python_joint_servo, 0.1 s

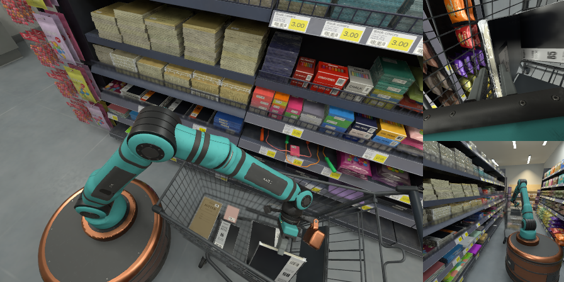R joints 64 32 94 -43 72 34, 280 -778 670, -65 -16 -74, 72 17 -67, 22. Base. Camera -10 -597 1497, 57 29 -76, 50 -87 4
arm.servo_j([1.115, 0.553, 1.636, -0.758, 1.250, 0.585])
arm.gripper.move(0.022)
base.move(0.000, 0.000, 0.000)

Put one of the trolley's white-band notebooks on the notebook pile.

arm.servo_j([1.144, 0.534, 1.639, -0.656, 1.186, 0.517])
